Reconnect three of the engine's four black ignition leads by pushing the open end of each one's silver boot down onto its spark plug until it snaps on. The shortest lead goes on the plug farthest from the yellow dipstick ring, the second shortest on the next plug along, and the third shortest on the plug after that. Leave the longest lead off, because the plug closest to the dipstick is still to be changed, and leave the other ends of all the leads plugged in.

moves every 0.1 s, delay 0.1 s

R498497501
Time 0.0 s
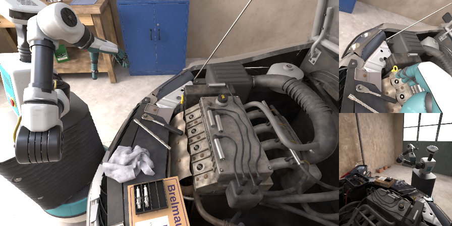C545 R446591396500600500568500573096t515488623i521606624m504606625r487607622l472604602e416599322

R498495500e505501501
R497490500e506498500
R496484499500500499500e509493500
R496477499e515488501
R496472500501500499500e512480500
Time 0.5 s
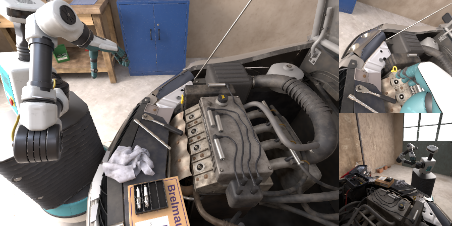C545 R446588395501600500568499573096t515488623i521606624m504606625r487607622l472604602e417595321

R497467501e493465494
R497467502e482458492
R497469501e490464494
R497473502e504475498
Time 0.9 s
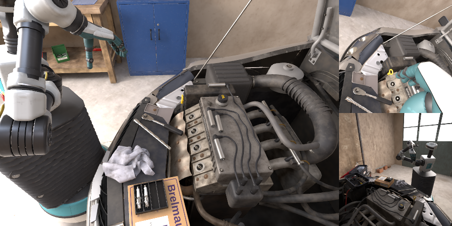C545 R445577395501600501568499573096t515488623i521606624m504606625r487607622l472604602e412580318

R499476502e512481499
R500476502e511481500
R499475503e504476498
R499474503e503475498
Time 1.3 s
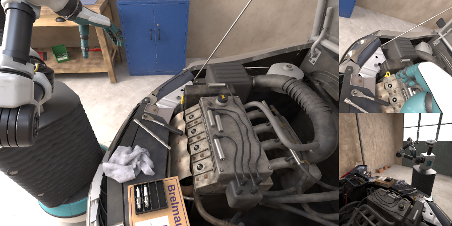C545 R446568395501600501568499573096t515488623i521606624m504606625r487607622l472604602e413571317

R498474503e500473497
R499475502e506478499
R499477502e509481500
R499477502e507480499
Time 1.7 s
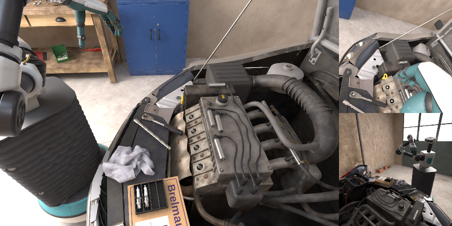C545 R445560395501600501568499573096t515488623i521606624m504606625r487607622l472604602e412561316

R499478503e507481500
R499477502e506480499
R499476503500500500500e503477499
R499476503e502476499
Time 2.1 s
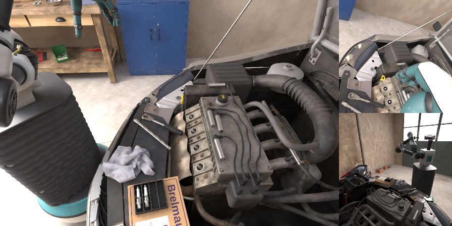C545 R446552395501600501568499573096t515488623i521606624m504606625r487607622l472604602e412552315

R499476503499500500500e502476499
R500477503e508480500
R501478503e518489504
R500483504e537508512
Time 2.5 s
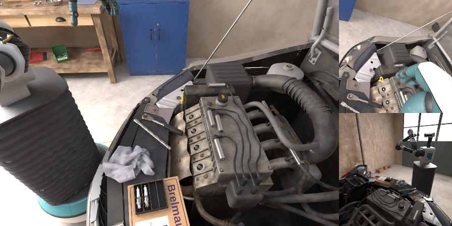C545 R446544395501600500568499573096t515488623i521606624m504606625r487607622l472604602e413543315

R500490504e530510511
Re515506506
R500498503499500501500e500500500
Re500500500
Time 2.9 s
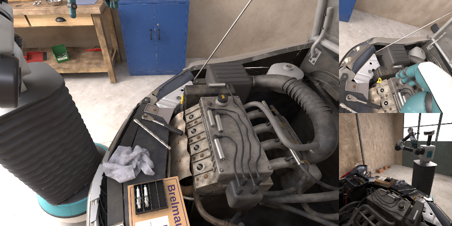C545 R446542395500600500568499573096t515488623i521606624m504606625r487607622l472604602e420545317

Re501501501
Re502502501
Re502502501
Re502502501
R499497503
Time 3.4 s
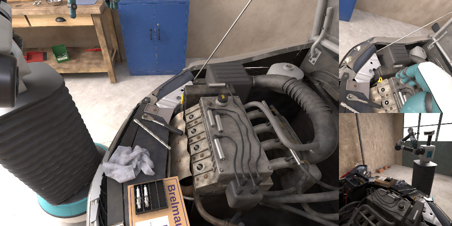C545 R446541395500600500568500573096t515488623i521606624m504606625r487607622l472604602e420545317

Ri499500500m500493500r500499500
Ri497500500m500467494r500480501l501492504
Ri495500500m501445473r501448487l503463506
Ri495500500m502450457r502438457l507439486
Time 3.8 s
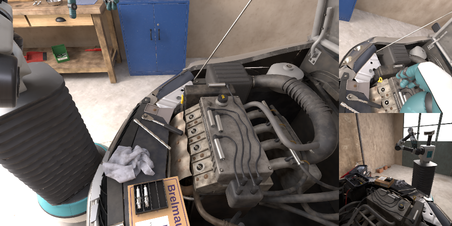C545 R446541395500600500568500573085t515488623i518605624m504571617r488581621l473591608e420545317

Rm502473461r502459447l506447460
Rl504474456
Rm500498493r501499488l500497474
Rm500499495r500500498l500500492
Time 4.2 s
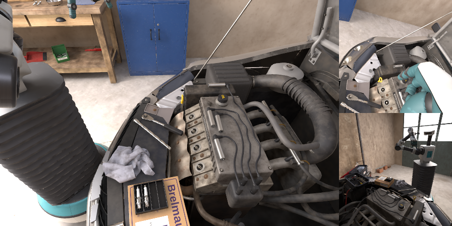C545 R446541395500600500568500573072t515488623i515605624m506544579r490540569l478539565e420545317

Rr500500498l501500498
Rr500500496l501500496
R501496503t500505502i500490502
R513494502500498501500t500512502i500483502
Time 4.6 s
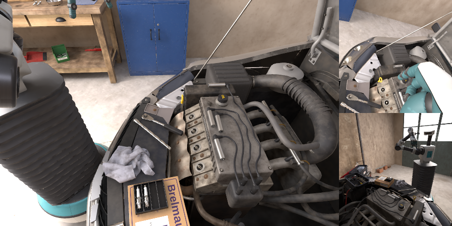C545 R446541395500600500568500573069t515489623i515603624m506543575r490540566l479539560e420545317

R528491502501495503500t500511501i500484501
R544492502502492504500t500512500i500489500
R554495502502491504500t500510500i500489500
R559501502503491503500t500511500i500488500
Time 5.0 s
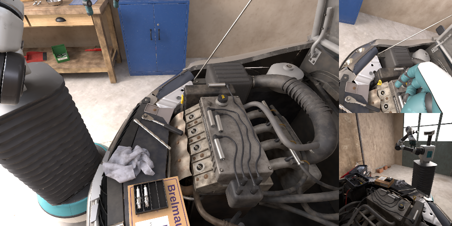C545 R460540395495600502561502579044t515504625i515584626m506543575r490540566l479539560e423543320

R559505501504491501500t500511500i500489500
R558511501505491499500t500510500i500495500
R558515500505491497500t500509500i500497500
R557520498505492495500t500504500i501492499m500500499
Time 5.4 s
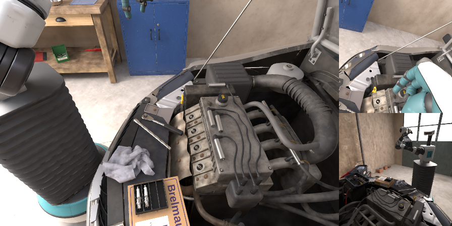C545 R483544395493600507551498586027t515517625i515574626m506543575r490540566l479539560e426539323

R554523497506493494500t501520495i503475493m500500497r500501498l500500498
R552527497507494493500t500505499i500495499m500501500r500501500l500500499
R550530496507494492500t500499500i499509501r500500501l500500501
R548532494506495490500l500500501
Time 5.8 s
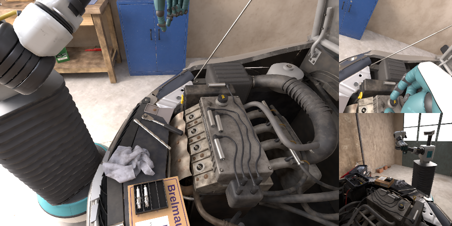C545 R504555393500599515543486589014t515525623i516565624m506544574r490540566l479539559e432543327

R547535493506496489500e512517509
R545537493507498488500e515524508
R543538492507498487500e511525507
R541539491506499486500e509525507
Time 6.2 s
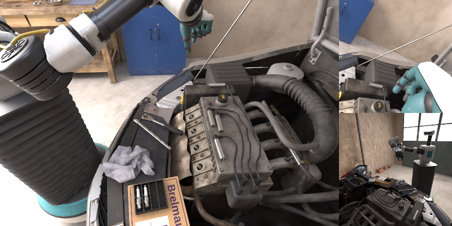C545 R522569390514596524536473589022t515521624i516573625m506544574r490540566l479539560e437551330

R539540490506501485500e508518505
R537542489506503484500e505513504
R535544488505504483500
R534541487504506482500
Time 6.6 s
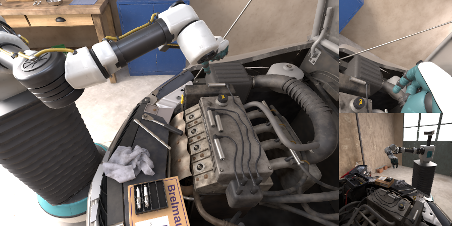C545 R538586386533589530531460586022t515521624i516573625m506544574r490540566l479539560e439557332

R532542488504507481500
R530542487503509481500
R527540488503511482500
R524537488502513483500
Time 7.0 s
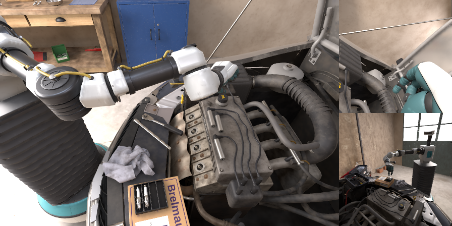C545 R552602381556577529529448581022t515521624i516573625m506544574r490540566l479539560e441570334

R521535488501514483500
R519532488500515484500
R517530489499516486500
R514528489498517488500
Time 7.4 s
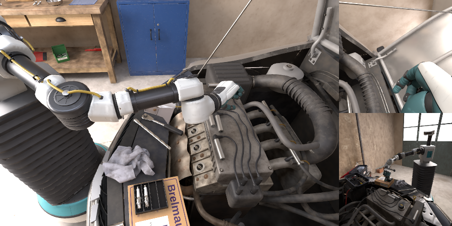C545 R561615375575564516533442574022t515521624i516573625m506544574r490540566l479539560e440581337

R512526490498518489500
R509524490498518490500
R508522492497519491500
R506521492496519494500
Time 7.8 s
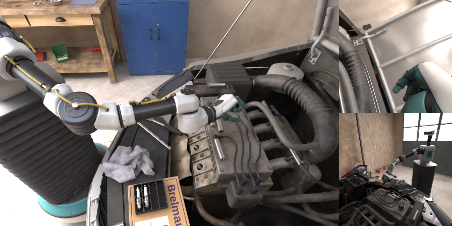C545 R566625370584553495542439567022t515521624i516573625m506544574r490540566l479539560e439591340

R504521494496520496500
R501519494496521498500
R498519496495521500500
R495518496495521502500
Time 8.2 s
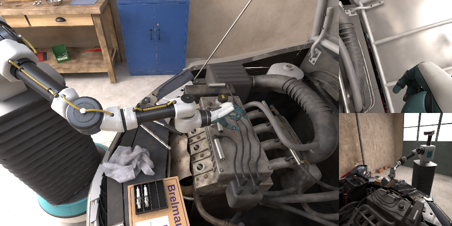C545 R567634367581550470557441557022t515521624i516573625m506544574r490540566l479539560e439599346

R494516498495520503500
R491515500495520505500
R489514501495519507500
R487511502496519509500
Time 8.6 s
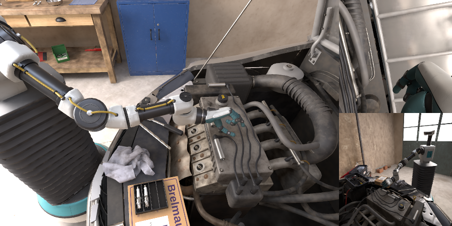C545 R564641365567552447574448543022t515521624i516573625m506544574r490540566l479539560e440605354

R485510503496518510500
R483508504496517512500
R481507505496516513500
R481504505496514514500
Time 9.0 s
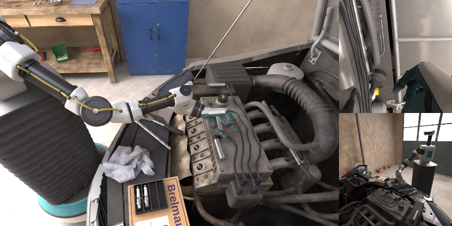C545 R558645366545557431589463527022t515521624i516573625m506544574r490540566l479539560e441608361

R481503505497513514500
R482501504497511513500
R483500503498510512500
R486500501498508510500
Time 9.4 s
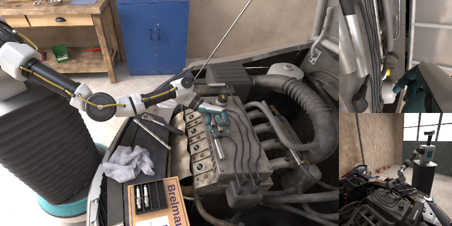C545 R551647368523561424597480514022t515521624i516573625m506544574r490540566l479539560e443608367

R489502500499506508500
R493502499499504505500
hold
hold
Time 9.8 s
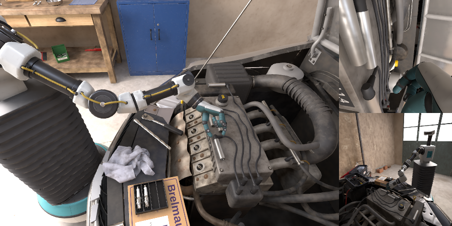C545 R548648368514561422599488508022t515521624i516573625m506544574r490540566l479539560e444607370

hold
hold
R498497500
R497496500
R497495500
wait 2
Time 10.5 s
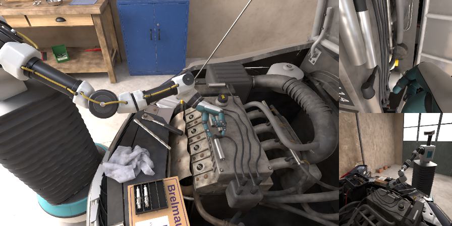C545 R547648368514561422599488508022t515521624i516573625m506544574r490540566l479539560e443607369

hold
R499507498
R500515497
R501521497500501500500
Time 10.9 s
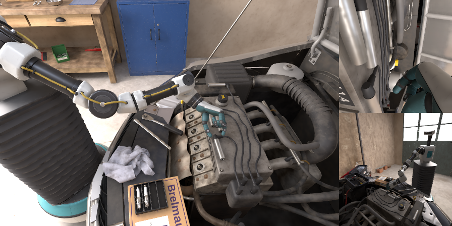C545 R548651367514561422599488508022t515521624i516573625m506544574r490540566l479539560e443608370

R502519498
R501518499
R500515500
R499508500
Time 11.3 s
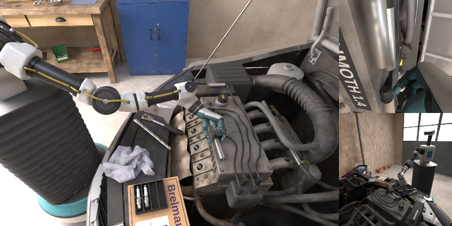C545 R549659367513561422599488507022t515521624i516573625m506544574r490540566l479539560e444607375

hold
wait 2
Rt500505500i500497500
hold
Ri500497500
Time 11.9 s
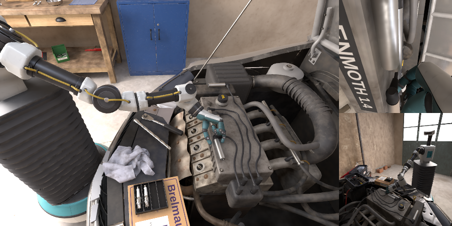C545 R549660366513561422599488507019t515523624i516572625m506544574r490540566l479539560e445607376

Rt499503500i499497500
Rt499503500i499497500
Rt500503500i500497500
Rt500503500i500496500
